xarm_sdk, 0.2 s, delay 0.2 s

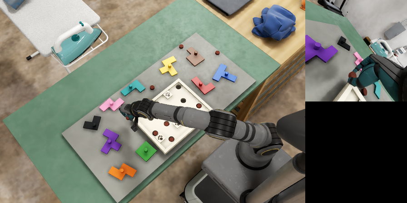R 536 283 67, 0 0 -100, 98 22 0, 8, tips 13 24 104, 13 53 105, 6 37 56. Base. Camera 4 559 1323, 36 -29 -89, -66 -75 -3
arm.set_servo_cartesian([536.1, 283.1, 67.3, 179.9, 0.0, 102.6])
arm.set_gripper_position(89)
arm.move_thumb(12.8, 23.9, 104.3)
arm.move_index(12.9, 52.8, 105.5)
arm.move_middle(5.7, 37.0, 55.6)
base.move(0.0, 0.0, 0.0)

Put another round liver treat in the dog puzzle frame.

arm.set_servo_cartesian([504.6, 240.4, 78.8, 180.4, -0.1, 135.2])
arm.set_gripper_position(0)
arm.move_thumb(13.7, 35.0, 101.4)
arm.move_index(14.5, 42.0, 102.3)
arm.move_middle(5.7, 38.1, 52.4)
base.move(0.0, -0.1, 0.0)
